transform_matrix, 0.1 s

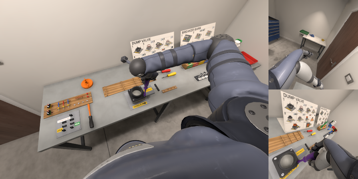R 439 -238 1121, -1 0 -100, 44 -90 -1, 20, tips 15 28 124, 24 61 125, 6 65 124, -11 43 56, -22 42 51. L 400 405 1463, 74 40 -54, 48 -88 0, 96, tips 15 12 123, 21 -106 124, 4 -106 125, -13 -107 122, -28 -104 102. Base. Head -22 57. Camera 117 -26 1613, 50 -21 -84, -38 -93 0
right matrix: 0.900 0.437 -0.014 0.439 0.437 -0.900 0.005 -0.238 -0.010 -0.010 -1.000 1.121; gripper: 0.020; thumb: 0.015 0.028 0.124; index: 0.024 0.061 0.125; middle: 0.006 0.065 0.124; ring: -0.011 0.043 0.056; little: -0.022 0.042 0.051
left matrix: 0.475 0.479 0.738 0.400 0.258 -0.878 0.403 0.405 0.841 -0.001 -0.541 1.463; gripper: 0.096; thumb: 0.015 0.012 0.123; index: 0.021 -0.106 0.124; middle: 0.004 -0.106 0.125; ring: -0.013 -0.107 0.122; little: -0.028 -0.104 0.102
base: 0.000 0.000 0.000
head: -0.390 1.000

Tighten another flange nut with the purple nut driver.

right matrix: 0.603 0.797 -0.014 0.437 0.797 -0.603 -0.002 -0.237 -0.010 -0.010 -1.000 1.122; gripper: 0.005; thumb: 0.019 0.054 0.115; index: 0.021 0.049 0.121; middle: 0.006 0.052 0.119; ring: -0.011 0.044 0.056; little: -0.021 0.041 0.052
left matrix: 0.474 0.479 0.739 0.398 0.258 -0.878 0.403 0.404 0.842 -0.001 -0.540 1.463
head: -0.388 0.998
